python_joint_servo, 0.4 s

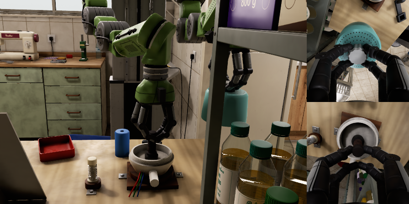R joints -20 37 26 38 136 125 53, 623 2 126, 1 0 -100, -23 97 0, 15, tips 19 -15 146, 18 16 146, -18 5 142, -18 -5 142. L joints 0 14 70 35 105 165 131, 582 199 251, 0 0 -100, -90 -44 0, 18, tips 19 16 146, 18 -18 146, -18 -15 146, -18 13 145. Torso joints 829. Base. Camera 1284 -79 409, -95 11 -28, 11 99 2
right.servo_j([-0.353, 0.640, 0.458, 0.667, 2.370, 2.189, 0.922])
right.gripper.move(0.015)
right.move_thumb(0.019, -0.015, 0.146)
right.move_index(0.018, 0.016, 0.146)
right.move_middle(-0.018, 0.005, 0.142)
right.move_ring(-0.018, -0.005, 0.142)
left.servo_j([0.003, 0.240, 1.226, 0.606, 1.833, 2.879, 2.282])
left.gripper.move(0.018)
left.move_thumb(0.019, 0.016, 0.146)
left.move_index(0.018, -0.018, 0.146)
left.move_middle(-0.018, -0.015, 0.146)
left.move_ring(-0.018, 0.013, 0.145)
torso.move(0.829)
base.move(0.000, 0.000, 0.000)

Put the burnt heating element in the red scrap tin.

right.servo_j([-0.354, 0.637, 0.547, 0.651, 2.292, 2.311, 0.844])
right.gripper.move(0.001)
right.move_thumb(0.019, 0.012, 0.132)
right.move_index(0.018, -0.023, 0.123)
right.move_middle(-0.018, -0.022, 0.125)
right.move_ring(-0.018, 0.022, 0.125)
left.servo_j([0.003, 0.241, 1.226, 0.606, 1.832, 2.879, 2.281])
left.gripper.move(0.003)
left.move_thumb(0.016, -0.012, 0.131)
left.move_index(0.023, 0.020, 0.125)
left.move_middle(-0.013, 0.019, 0.127)
left.move_ring(-0.013, -0.018, 0.127)
